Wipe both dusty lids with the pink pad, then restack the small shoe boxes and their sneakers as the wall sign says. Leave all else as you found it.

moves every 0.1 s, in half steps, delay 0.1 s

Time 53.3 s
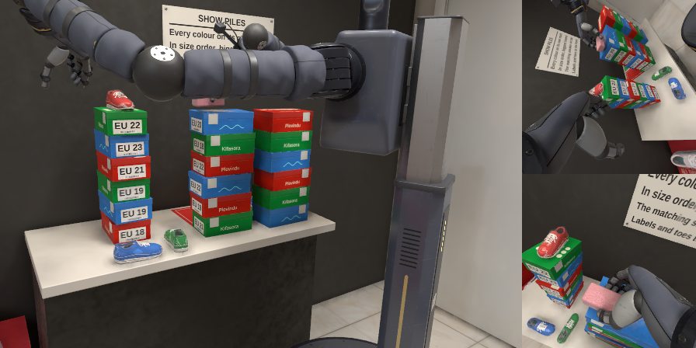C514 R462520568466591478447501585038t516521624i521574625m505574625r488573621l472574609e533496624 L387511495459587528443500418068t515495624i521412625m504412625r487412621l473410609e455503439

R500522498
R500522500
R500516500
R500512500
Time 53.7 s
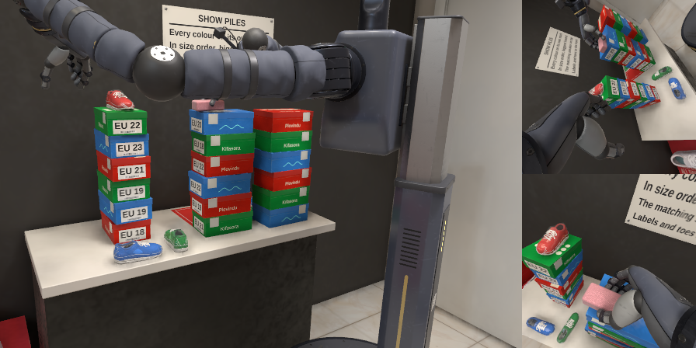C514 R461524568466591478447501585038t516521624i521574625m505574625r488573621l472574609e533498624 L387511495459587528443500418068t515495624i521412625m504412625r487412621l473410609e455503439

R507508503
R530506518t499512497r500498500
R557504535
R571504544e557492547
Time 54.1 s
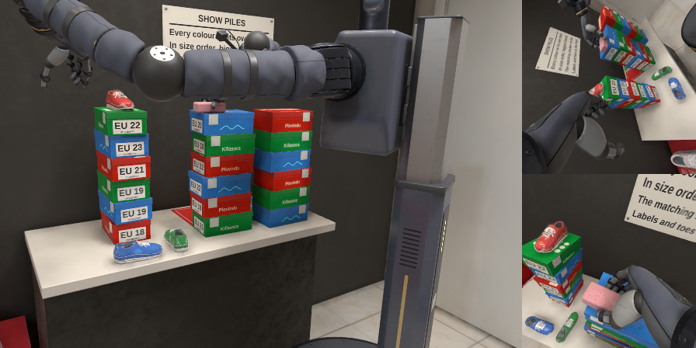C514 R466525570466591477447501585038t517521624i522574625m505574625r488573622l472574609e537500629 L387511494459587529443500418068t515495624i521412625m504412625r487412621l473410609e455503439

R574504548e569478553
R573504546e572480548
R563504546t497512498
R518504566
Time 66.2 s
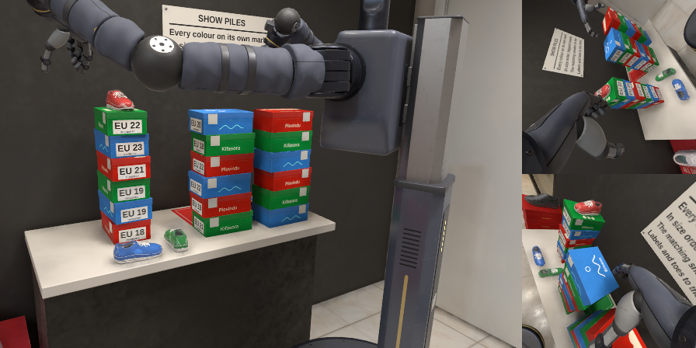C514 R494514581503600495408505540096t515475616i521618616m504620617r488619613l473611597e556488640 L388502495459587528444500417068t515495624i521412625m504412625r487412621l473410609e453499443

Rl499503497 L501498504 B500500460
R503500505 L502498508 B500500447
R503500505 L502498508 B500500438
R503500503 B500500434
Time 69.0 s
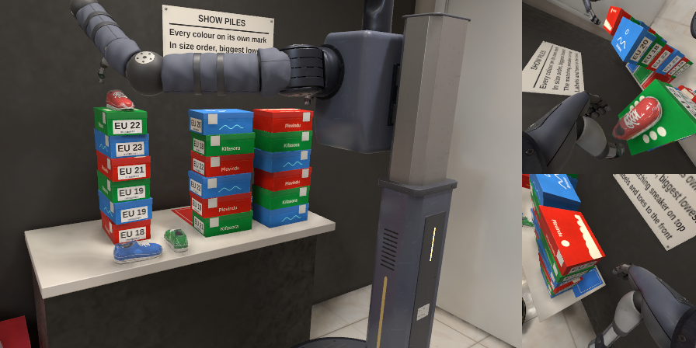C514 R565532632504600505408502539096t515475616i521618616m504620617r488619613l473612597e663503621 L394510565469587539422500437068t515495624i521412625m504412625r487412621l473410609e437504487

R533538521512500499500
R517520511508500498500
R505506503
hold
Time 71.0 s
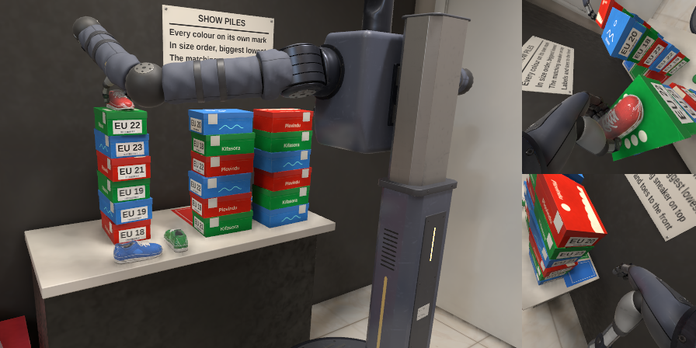C514 R569537635505599511408500539096t515475616i521618616m504620617r488619613l473612596e669502616 L394524566468587538424500436045t515483625i521423626m504423625r487423621l474418611e438510482

Lt500501500i501500500m500505500r500505500l499492498
Lm500505500r500505500
Lt500498500i500502500m500500499r500505500
Lt501491499i500505500m500500499
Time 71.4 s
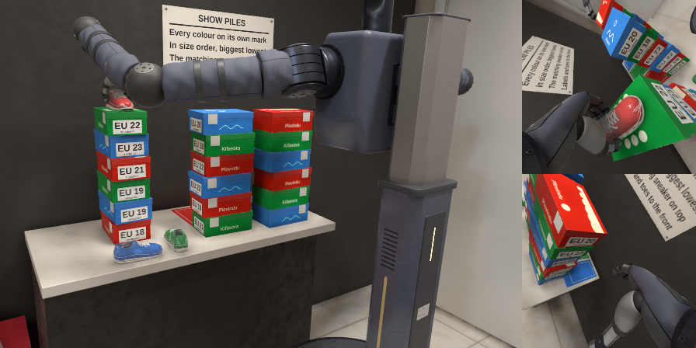C514 R569537635505599511408500539096t515475616i521618616m504620617r488619613l473612596e669502616 L395524566468587538424500436044t515484625i521425626m504426625r487430621l473410609e438510482

Lt501485498i500507499m500501500
Lt501484497i500508499m500503500
Li499508498m500504499r500502500
Lt500485497i499510498m500505499
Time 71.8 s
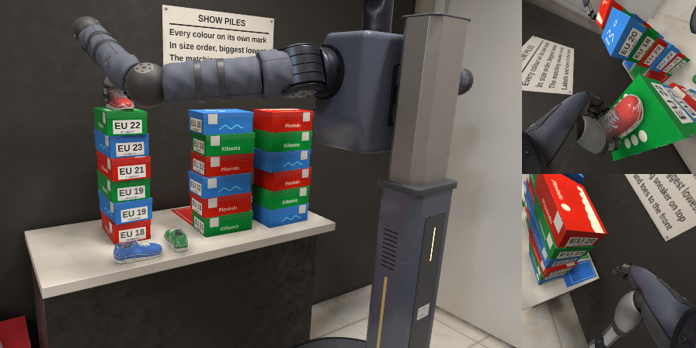C514 R569537635505599511408500539096t515475616i521618616m504620617r488619613l473612596e669502616 L395524566468587538424500436041t515481624i521425626m504426625r487430622l472410609e438510482

Lr500503499
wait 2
L498490498
L493480495500498500500
L480474482500490500500
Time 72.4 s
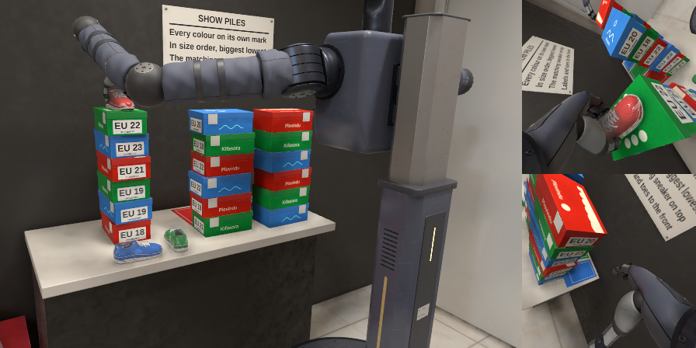C514 R569537635505599511408500539096t515475616i521618616m504620617r488619613l473612596e669502616 L394522565468587538424500435041t515482624i521425625m504427625r487431621l472410609e438509483

L461474463500482500500
L439478446500472500500
L425488438500466500500e501480477
L418496440500464502500
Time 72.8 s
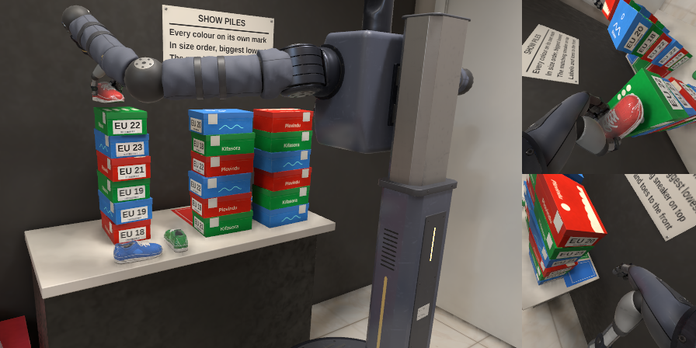C514 R569537635505599511408500539096t515475616i521618616m504620617r488619613l473612596e669502616 L383518556462587532436500424041t515482624i521425625m504427625r487431621l472410609e438506479

L418502450500464502500
L428516470500468500500
L445530489500472500500
L464560495498470502500
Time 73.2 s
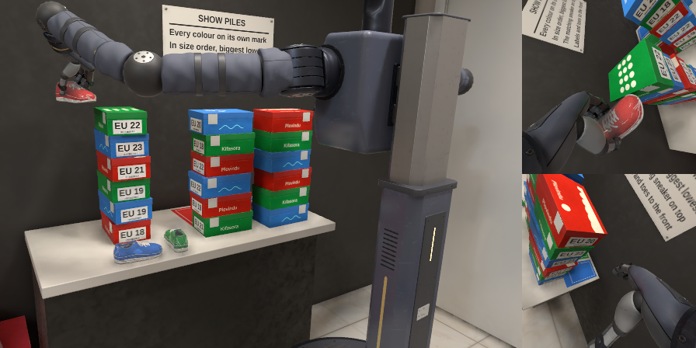C514 R569537635505599511408500539096t515475616i521618616m504620617r488619613l473612596e669502616 L365521546455587521459501409041t515482624i521425625m504427625r487431621l472410609e438505481

L478588492498468502500
L490600484500468500500
L498602480502468500500
L499602478500468502500
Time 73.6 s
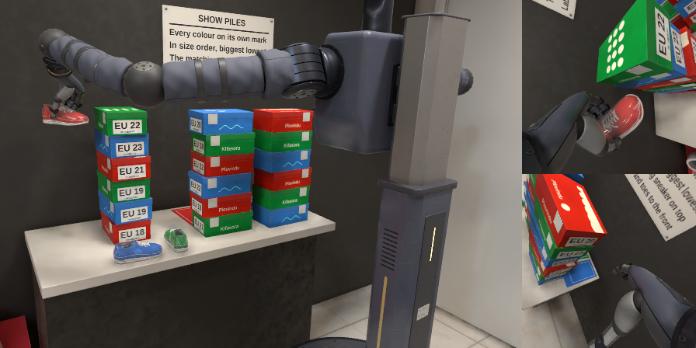C514 R569537635505599511408500539096t515475616i521618616m504620617r488619613l473612596e669502616 L362542543451587508483500401041t515482624i521425625m504427625r487431621l472410609e441512470

L501602475500468500500e517508453
L502602473500470500500t499485497e513506465
L502600471500470500500e513510473
L502600471500470500500e510510481
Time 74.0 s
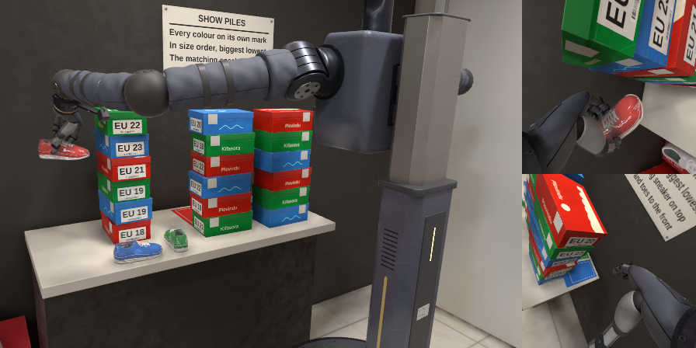C514 R569537635505599511408500539096t515475616i521618616m504620617r488619613l473612596e669502616 L362563537450587497505500400041t515482624i521425625m504427625r487431621l472410609e444515462

L502600471500470502500
L502600473500470502500
L502600473500470500500
L502600471500472500500
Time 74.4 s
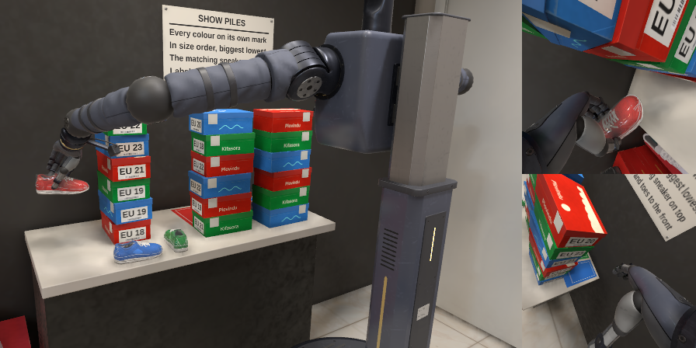C514 R569537635505599511408500539096t515475616i521618616m504620617r488619613l473612596e669502616 L362585530452586486528500404041t515482624i521425625m504427625r487431621l472410609e445519462

L502600471500472500500
L502600471500472500500
L502594473500472500500
L502576479500478500500
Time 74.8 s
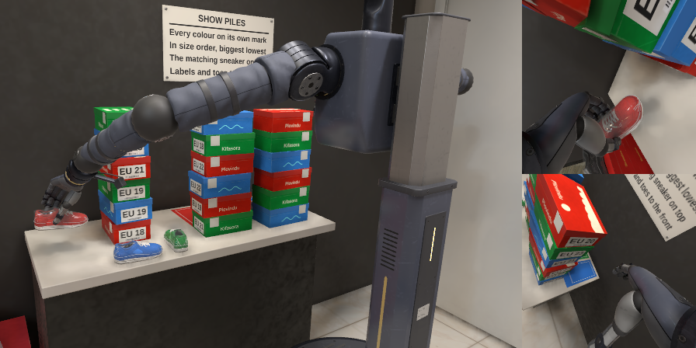C514 R569537635505599511408500539096t515475616i521618616m504620617r488619613l473612596e669502616 L363608523456587476547500412041t515482624i521425625m504427625r487431621l472410609e447531466

L501554485500488500500
L500528492500494500500
hold
L500498500
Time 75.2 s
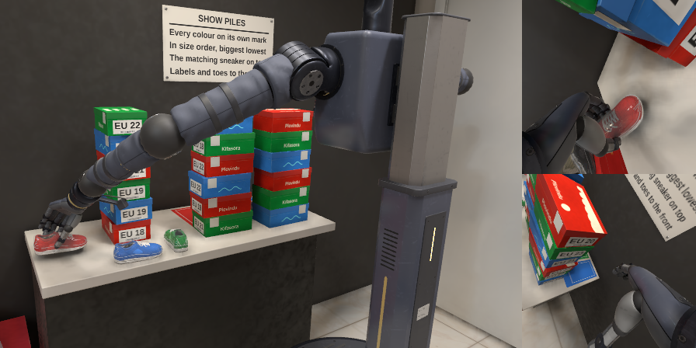C514 R569537635505599511408500539096t515475616i521618616m504620617r488619613l473612596e669502616 L363618521459587473555500416041t515482624i521425625m504427625r487431621l472410609e449536469

hold
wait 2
L500508500
L500516500t499489498i500507499m501503499r500501500
L500514502t500496500i500502500m500501500
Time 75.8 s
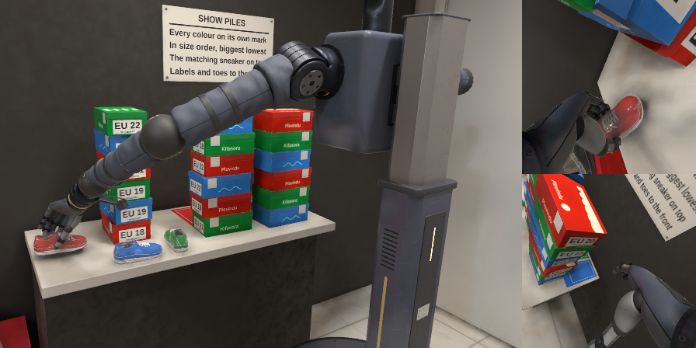C514 R569537635505599511408500539096t515475616i521618616m504620617r488619613l473612596e669502616 L363619521459587472555500416041t515482624i521425625m504427625r487431621l472410609e449537470

L500508500t500501500i500499500m500499500r500499500l500499500
L500506500t500502500i500498500m500498500r500498500l500498499
Lt500503500i500497500m500496500r500496500l500496499
Lt500504500i500496500m500495500r500495500l500497499
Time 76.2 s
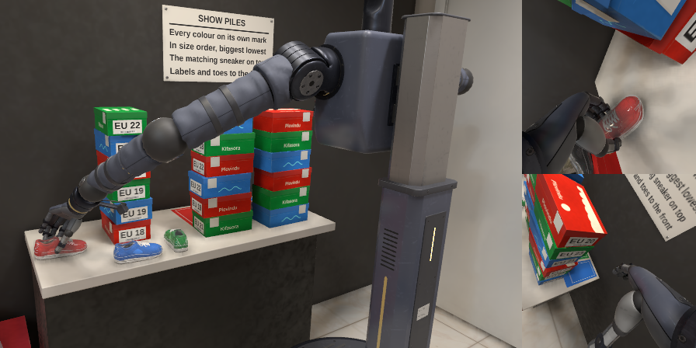C514 R569537635505599511408500539096t515475616i521618616m504620617r488619613l473612596e669502616 L363621521459587472555500416045t515484624i521423626m504425625r487429621l473410609e449538471

L500500500t500511500i500489500m500487500r500486500l500493497
Lt500509500r500486500l500493497
Lr500488500l500496498
Ll500499500
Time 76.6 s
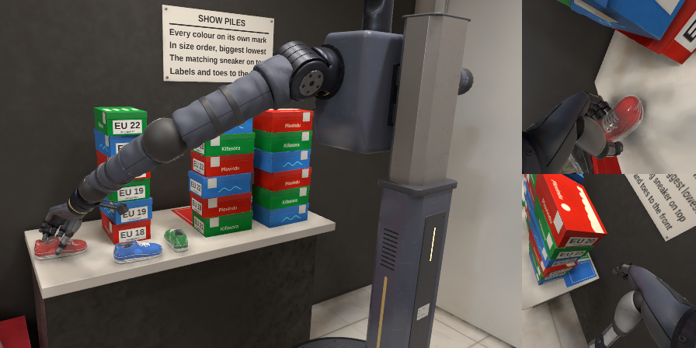C514 R569537635505599511408500539096t515475616i521618616m504620617r488619613l473612596e669502616 L363621521459587473555500416066t515494625i521413626m504413625r487415622l472403606e449538471

L500482500l500503501
L500458500500502500500t500502500i500498500m500498500r500498500
L502428498498508500500t500510500i500490500m500490500r500490500l500495497
L502404498498516500500t500517498i500482498m500482499r500485500l499487494
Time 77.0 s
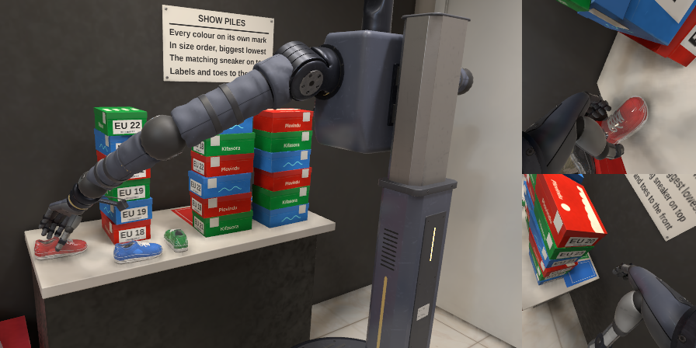C514 R569537635505599511408500539096t515475616i521618616m504620617r488619613l473612596e669502616 L363612521457586473553500415075t515498625i521409626m504408625r487408622l473407608e448532466

L501394496496522501500t501521494i500477493m500478495r501479496l499477486
L501396496496526501500t501520492i500481492m500480493r500479492
L501402496496528501500t500514493i500487493m500486493l500490493
L501410496496528501500t498507496r500492495l499496496
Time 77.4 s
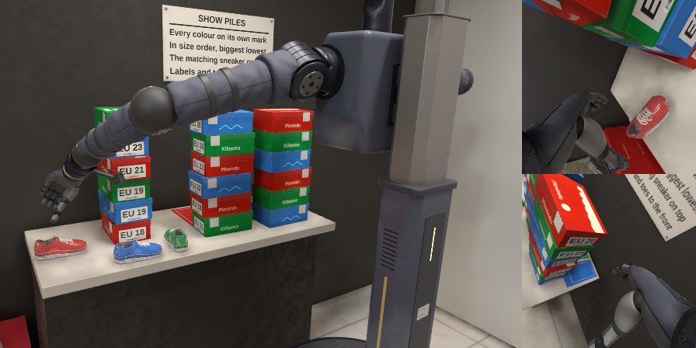C514 R569537635505599511408500539096t515475616i521618616m504620617r488619613l473612596e669502616 L363592520453585478538498408096t516521619i521385619m504385620r487385616l472387596e447516457

L501412496496528501500t500503498
L502410498496530501500
L504406499497532503500
L506402501498534502500l500499500
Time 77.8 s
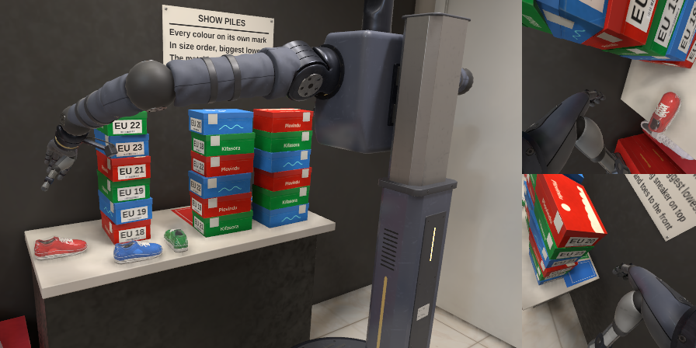C514 R569537635505599511408500539096t515475616i521618616m504620617r488619613l473612596e669502616 L363572520448584487516495401096t515525616i521381616m504380617r488380613l472384593e448506451

L508400500498536502500
L513402503497538503500
L515406505497538503500
L518410508498538502500
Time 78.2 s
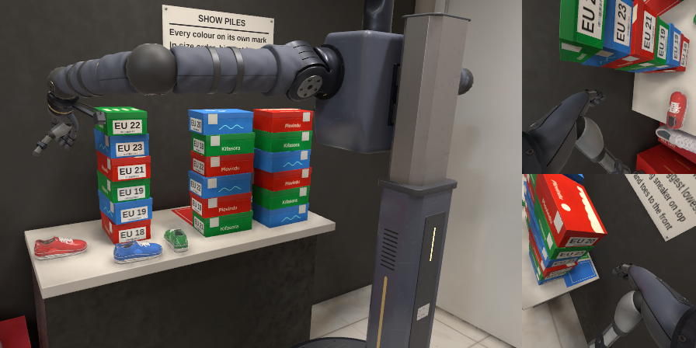C514 R569537635505599511408500539096t515475616i521618616m504620617r488619613l473612596e669502616 L366550521444583501488493401096t515525616i521381616m504380617r488380613l471383593e449501449

L523414511500538502500
L528420515500536502500
L532424518500536502500
L540428522500538500500
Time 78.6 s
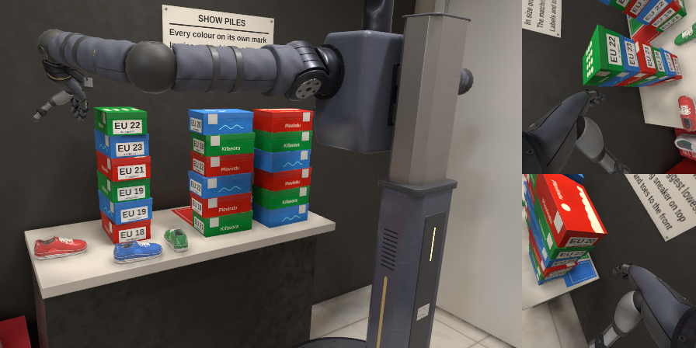C514 R569537635505599511408500539096t515475616i521618616m504620617r488619613l473612596e669502616 L371531524444581517461492408096t515525616i521381616m504380617r488380613l471384593e448501451

L545434527500538500500
L550442532500536500500e484506528
L557448537502536500500
L566454541503536497500
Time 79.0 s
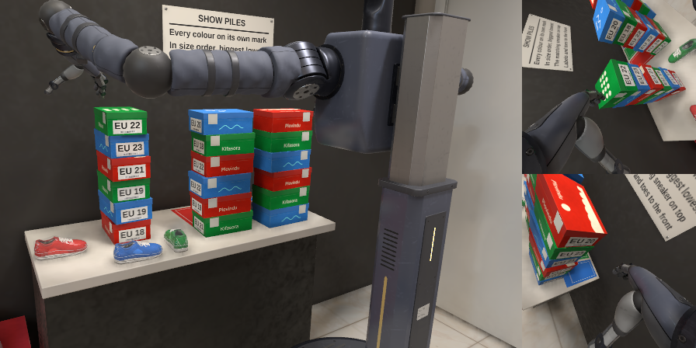C514 R569537635505599511408500539096t515475616i521618616m504620617r488619613l473612596e669502616 L382516531451581533436493424096t515525616i521381616m504380617r488380613l471384593e445503457

L574462548501538496500
L579470553501538496500
L581478554501536496500
L584484556501536496500
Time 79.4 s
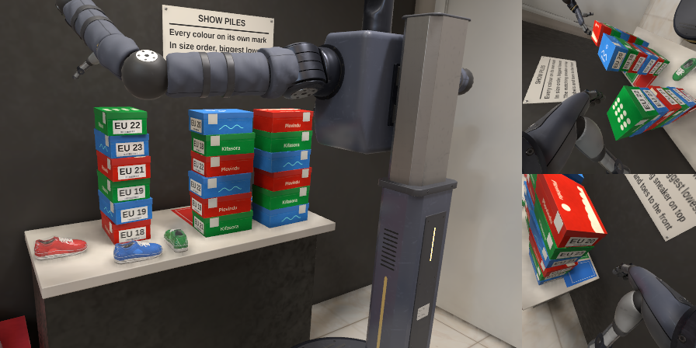C514 R569537635505599511408500539096t515475616i521618616m504620617r488619613l473612596e669502616 L402508544467581548415496448096t515525616i521381616m504380617r488380613l471384593e442505464

L584492556501538496500
L583496554501538496500e488508541
L581502552499538496500
L580506548499538496500
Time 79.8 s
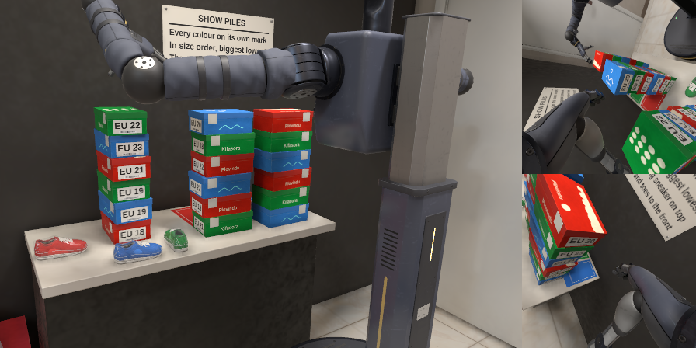C514 R569537635505599511408500539096t515475616i521618616m504620617r488619613l473612596e669502616 L419507555482582555404498471096t515525616i521381616m504380617r488380613l471384593e440508474

L576510547499538496500
L571512544500536498500
L566514539500536498500
L563516536498538500500
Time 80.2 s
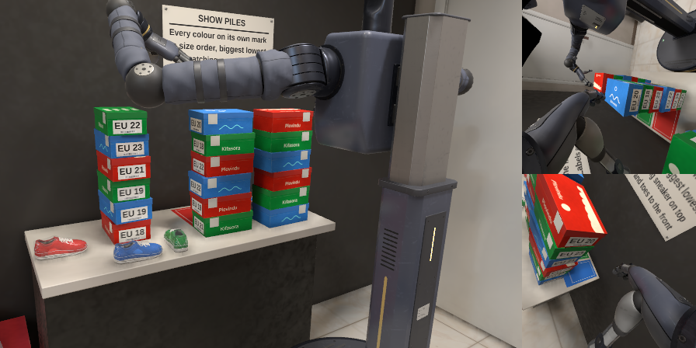C514 R569537635505599511408500539096t515475616i521618616m504620617r488619613l473612596e669502616 L436509566499582557400499500096t515525616i521381616m504380617r488380613l471384593e438512485

L560518532498538502500
L556520531500538502500e501502543
L551520528500538502500e500490537
L548520522500536502500e501492533
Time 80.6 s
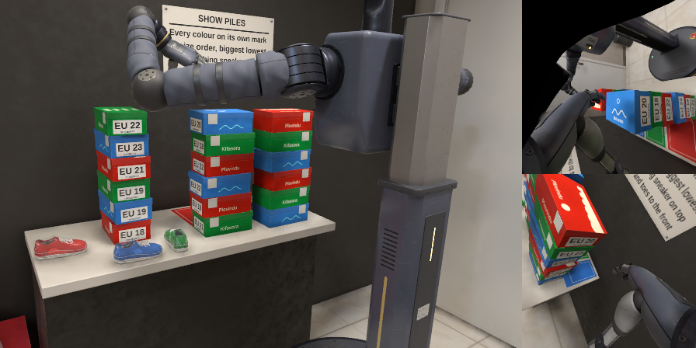C514 R569537635505599511408500539096t515475616i521618616m504620617r488619613l473612596e669502616 L450513573515583554404498529096t515525616i521381616m504380617r488380613l471384593e438512496

L545520519500536502500e501488533
L541520518503538503500e500482531
L538522516503538503500e502488530
L536522515503536503500e502486530
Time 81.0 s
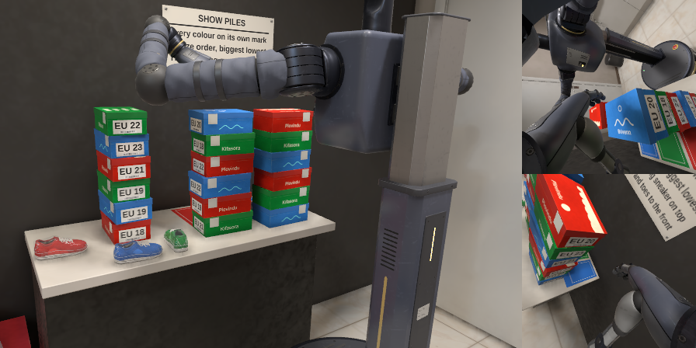C514 R569537635505599511408500539096t515475616i521618616m504620617r488619613l473612596e669502616 L461519577529583548419495558096t515525616i521381616m504380617r488380613l471384593e439509503

L531520512503536503500e502476528
L528522508503536503500e504484526
L524518505505530503500e503488524
L517514504504522501500e501484516
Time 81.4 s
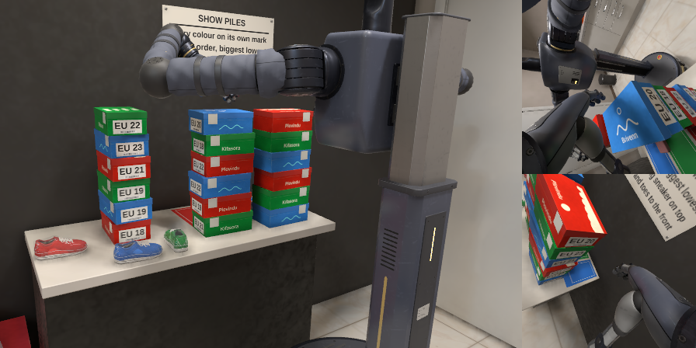C514 R569537635505599511408500539096t515475616i521618616m504620617r488619613l473612596e669502616 L468523579539582541437491577096t515525616i521381616m504380617r488380613l471384593e439506509

L509506502502514502500e501488504
L504502499e500494500
hold
hold
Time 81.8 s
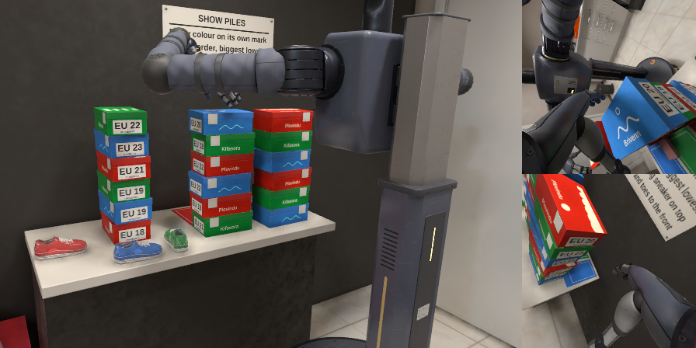C514 R569537635505599511408500539096t515475616i521618616m504620617r488619613l473612596e669502616 L469524580541582540442490581096t515525616i521381616m504380617r488380613l471384593e439504509

L498522500
L500544500t500498501i500505503m500504503r500503502l500504504
L500546500t500495503i500506504m500505504r500504503l500505504
L500538500i500506504m500505504l500505504
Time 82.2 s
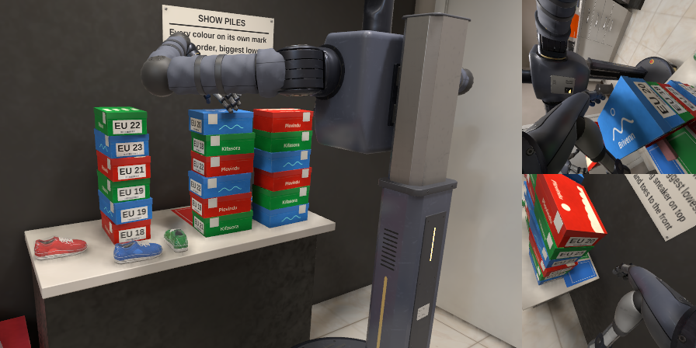C514 R569537635505599511408500539096t515475616i521618616m504620617r488619613l473612596e669502616 L469531580541582540442490581096t515523617i521385619m504383620r488383615l472387596e439507508

L500528500i500506503m500506503r500503503l500505503
L500516500i500501500m500506503r500504503l500505504
L500510500t500502499m500506503r500505503l500505504
Lt501503498m500505503r500506503l500505503
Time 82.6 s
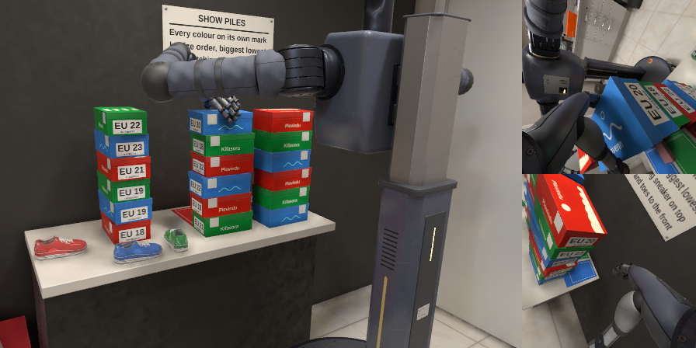C514 R570537635505599511408500539096t515475616i521618616m504620617r488619613l473612596e669502616 L469535580540582540442489581096t514522618i521387620m504390624r488387619l471393600e439509508

Lm500505502r500505503l501505503
Lt501501499m500505501r500505502
Lt500494503i501502501m500501500l500499500
Lt500487505i500505502m500502500l500499500
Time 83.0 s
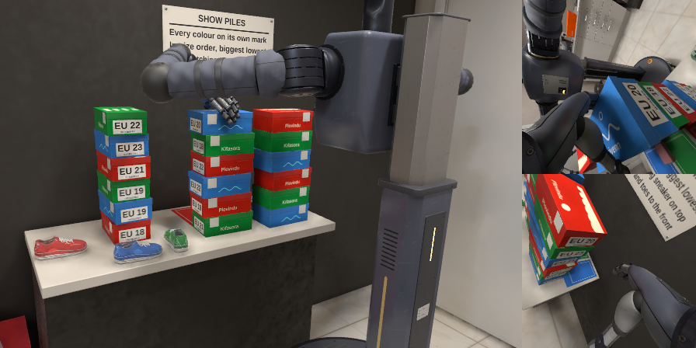C514 R570537635505599511408500539096t515475616i521618616m504620617r488619613l473612596e669502616 L469536579541582540442490581096t515525616i521386619m504393625r488393621l472397603e439509508

L498500500t501481506i500508503m500504500r500503501
L500492498500498500500t501484505i500509503m501507501r500505501
L500484490500496498500t501489503m501508501r500505501
L500478469500488498500m500509502
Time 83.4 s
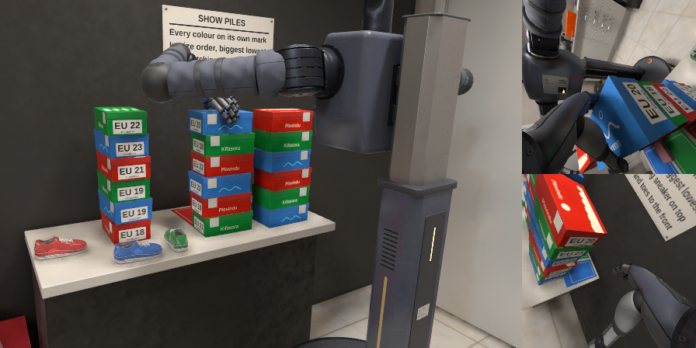C514 R569537635505599511408500539096t515475616i521618616m504620617r488619613l473612596e669502616 L469535579540582540441489580096t516516620i521389620m504392625r488393621l472396603e439509506

L499476449500478500500t496491502m500509501r500507502
L497480429500470500500t495491502e491484402
L494484415500466498500
L496488413500462498500
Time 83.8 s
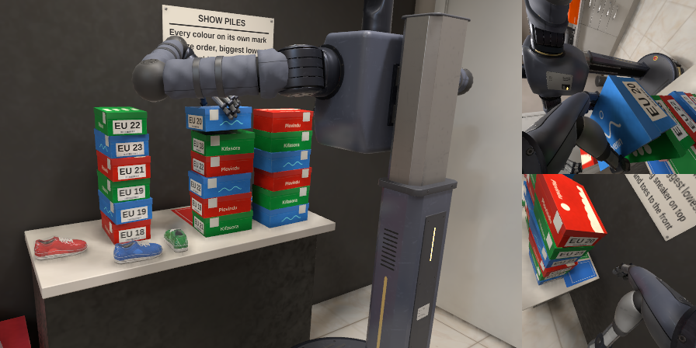C514 R569537635505599511408500539096t515475616i521618616m504620617r488619613l473612596e669502616 L468531567532582547427489568096t517517620i521390620m504392625r488393621l472396603e438506486

L496492415500462500500t495491501
L493494418500464500500
L489494422500464498500t494492501r501507502
L488496427500464498500
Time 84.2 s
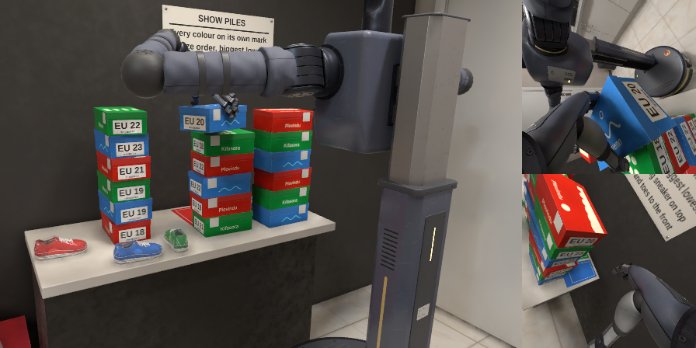C514 R569537635505599511408500539096t515475616i521618616m504620617r488619613l473612596e669502616 L466529549517582554411490544096t516516620i521390620m504392625r488393621l472396603e444502458

L485500430500464500500
L481502432500462500500
L478502437500462500500
L475502442498464500500
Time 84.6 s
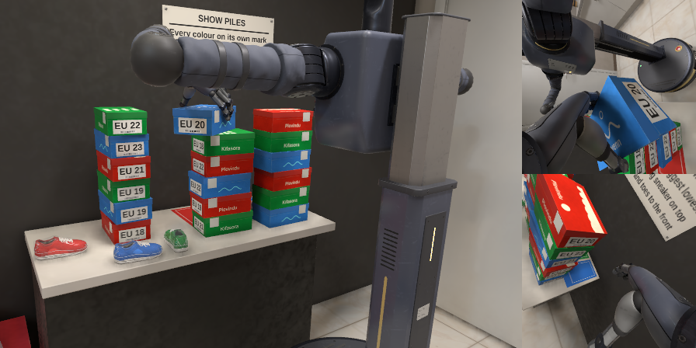C514 R569537635505599511408500539096t515475616i521618616m504620617r488619613l473612596e669502616 L461529532499582557401490512096t515516620i521390621m504392625r488393621l472396603e459494436

L472504447498464500500e564482437
L469506449500464498500
L467506452500464500500t496493501m501509501
L464508457500462500500
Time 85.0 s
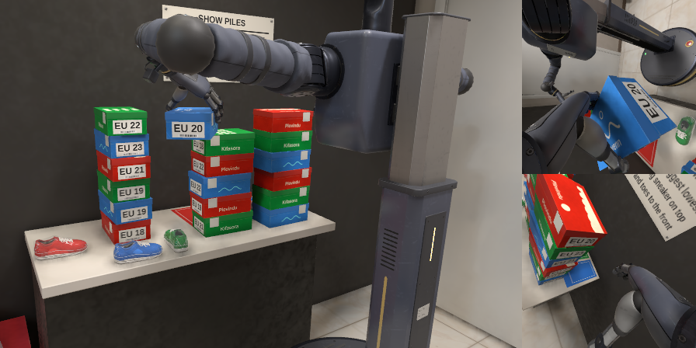C514 R569537635505599511408500539096t515475616i521618616m504620617r488619613l473612596e669502616 L454531521485582555401490488096t515516620i521390621m504392625r488393621l472396603e472490424

L461510461500462500500
L456510466500462500500
L453510471498464500500
L449512474498464500500
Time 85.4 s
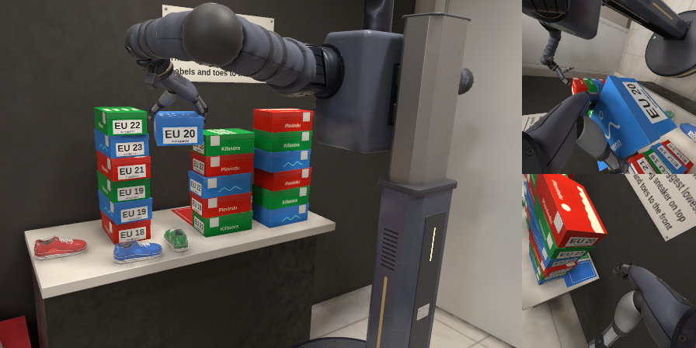C514 R569537635505599511408500539096t515475616i521618616m504620617r488619613l473612596e669502616 L443533512468583547410490457096t514517620i521390621m505393625r488394622l472396603e481488419

L446514477500462502500
L445514481500462502500
L444514485500462500500
L440516488500462500500
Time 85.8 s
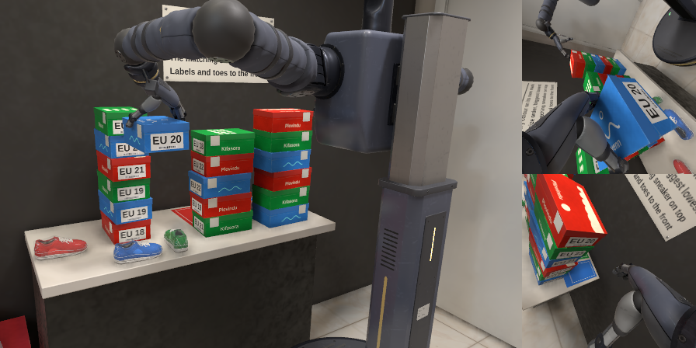C514 R569537635505599511408500539096t515475616i521618616m504620617r488619613l473612596e669502616 L432536508457582537424490435096t514517620i521391621m505393625r488394622l472396603e484486418

L438518489500464500500
L439520491500464502500
L437520493500462502500t497493502i500505502m500509502r500507502
L436520495500462500500
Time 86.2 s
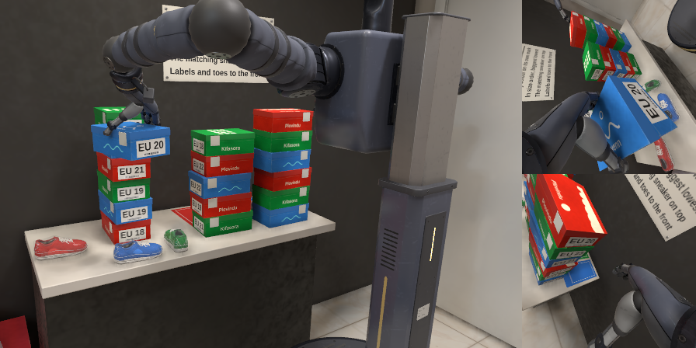C514 R569537635505599511408500539096t515475616i521618616m504620617r488619613l473612596e669502616 L416542505447582521449490414096t514517620i521391621m505393625r488394622l472396603e481484420

L434522498500462500500
L433524500500464502500e469482525
L433526502500464502500e465484528
L435530502498462500500e462488531
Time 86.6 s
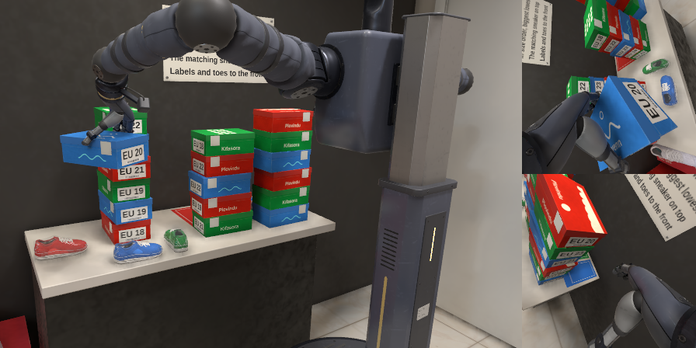C514 R569537635505599511408500539096t515475616i521618616m504620617r488619613l473612596e669502616 L402547504444583508472490404096t515518620i521391621m504393625r488394622l472396603e473481426

L435530502500462500500e459488535
L435532504500464502500
L440534505500464502500
L446536504500466502500
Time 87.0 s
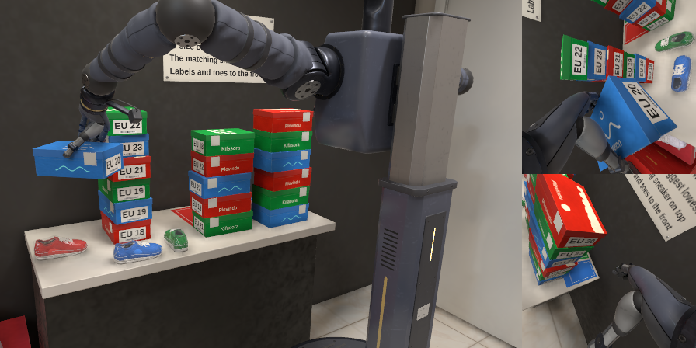C514 R569537635505599512408500539096t515475616i521618616m504620617r488619613l473612596e669502616 L387554503444583491501490401096t515518620i521391621m504393625r488394622l472396603e464480434

L449538503500468502500
L451542502500468500500
L453548500500468500500t498492502
L459562499498466502500
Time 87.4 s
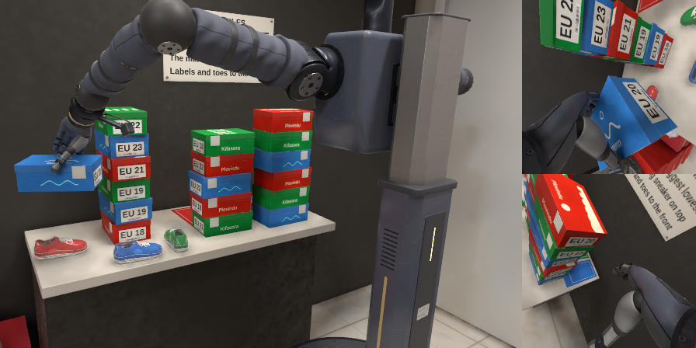C514 R569537635505599511408500539096t515475616i521618616m504620617r488619613l473612596e669502616 L375565503449583476529490405096t515518620i521391621m504393625r488394622l472396603e456488441

L468576495498464502500
L486586491500468502500
L503592485500472500500
L521596483498478500500
